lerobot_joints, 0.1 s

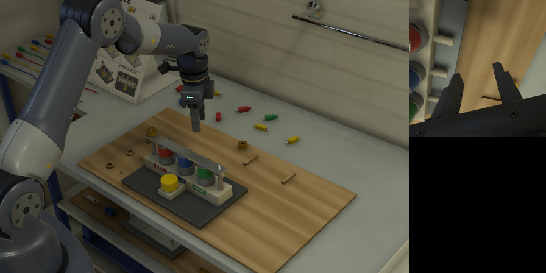R joints -16 56 60 0 63 66, 612 162 882, 1 1 -100, 77 64 1, 42. Torso joints 500. Base. Camera -160 -925 1768, 48 66 -57, 78 -62 -7
{"j1.pos": -16.3, "j2.pos": 56.1, "j3.pos": 60.4, "j4.pos": 0.3, "j5.pos": 63.0, "j6.pos": 66.2, "grip.pos": 38, "t1.pos": 500.4, "forward.pos": 0.0, "left.pos": 0.0, "turn_left.pos": 0.0}

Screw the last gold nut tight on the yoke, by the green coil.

{"j1.pos": -13.5, "j2.pos": 63.8, "j3.pos": 49.9, "j4.pos": 0.0, "j5.pos": 65.7, "j6.pos": 44.1, "grip.pos": 38, "t1.pos": 500.4, "forward.pos": 0.1, "left.pos": 0.0, "turn_left.pos": 0.0}
